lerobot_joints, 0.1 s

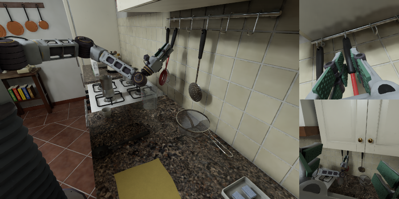R joints 83 15 -26 124 -111 74 51, 372 81 734, 39 92 -7, 86 -39 -31, 112. L joints 80 84 -103 91 -54 -81 -47, 601 715 403, 53 54 65, 70 -71 2, 18. Torso joints 470. Camera 801 -90 535, -32 81 -48, 94 35 -3
{"right_j1.pos": 83.3, "right_j2.pos": 15.2, "right_j3.pos": -26.2, "right_j4.pos": 123.6, "right_j5.pos": -111.3, "right_j6.pos": 74.5, "right_j7.pos": 50.5, "right_grip.pos": 100, "left_j1.pos": 79.5, "left_j2.pos": 83.9, "left_j3.pos": -102.9, "left_j4.pos": 90.9, "left_j5.pos": -54.0, "left_j6.pos": -80.9, "left_j7.pos": -46.7, "left_grip.pos": 16, "t1.pos": 469.6}

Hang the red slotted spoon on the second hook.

{"right_j1.pos": 83.3, "right_j2.pos": 15.2, "right_j3.pos": -26.2, "right_j4.pos": 123.7, "right_j5.pos": -111.3, "right_j6.pos": 74.5, "right_j7.pos": 50.6, "right_grip.pos": 100, "left_j1.pos": 78.3, "left_j2.pos": 80.7, "left_j3.pos": -103.3, "left_j4.pos": 85.3, "left_j5.pos": -56.1, "left_j6.pos": -84.2, "left_j7.pos": -43.4, "left_grip.pos": 0, "t1.pos": 469.6}
